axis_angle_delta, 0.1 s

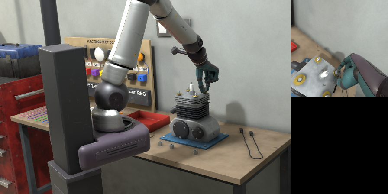R 557 123 1017, -2 0 -100, 94 34 -2, 15, tips 15 26 124, 15 67 125, 7 43 73, -10 40 66, -22 39 60. Base. Camera -523 -1169 1451, 50 82 -26, 84 -54 -7

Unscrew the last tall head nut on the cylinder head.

position: 0.1 0.0 0.3; rotation: 0.00 -0.03 -1.00 20.5; thumb: 0.0 0.0 0.0; index: 0.0 -0.1 0.0; middle: 0.0 0.0 0.0; ring: 0.0 0.0 0.0; little: 0.0 0.0 0.0
base: 0.0 0.0 0.0
